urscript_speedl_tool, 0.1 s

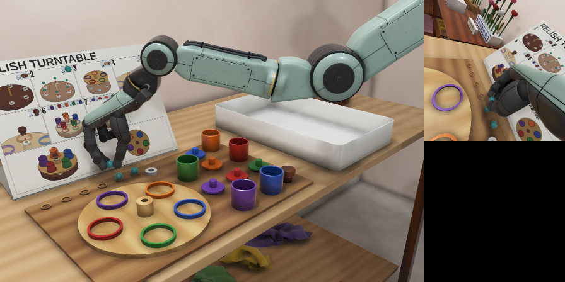R -227 383 816, 0 100 0, -99 0 14, 9, tips 19 41 149, 31 68 150, 8 70 150, -13 51 69. Base. Camera 1245, 0 38 92, 100 1 0

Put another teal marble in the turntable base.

speedl(in_tool([-0.189, -0.102, -0.068, -0.02, -0.01, 0.27]), a=5)
rq_move(255)
set_thumb([0.000, 0.000, 0.000])
set_index([0.000, 0.000, 0.000])
set_middle([0.000, 0.000, 0.000])
set_ring([0.000, 0.000, 0.000])
set_base([0.000, 0.000, 0.00])
